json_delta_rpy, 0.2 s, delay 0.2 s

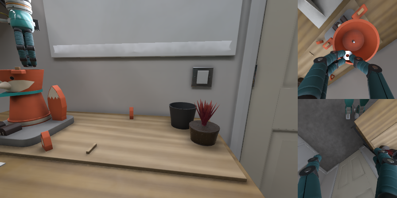R 418 -135 407, 0 0 -100, 0 100 0, 126, tips 0 -75 146, 12 74 147, -12 74 147. L 222 691 244, 0 -1 -100, 13 99 -1, 8, tips 0 13 146, 12 -13 147, -12 -12 147. Base. Head 46 13. Camera 173 67 226, 68 70 -22, 72 -70 0

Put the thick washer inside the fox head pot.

{"left": {"position": {"x": -1.9, "y": 3.8, "z": -14.1}, "rotation": {"roll": 0.0, "pitch": 0.2, "yaw": 0.0}, "grip": 0.00}}
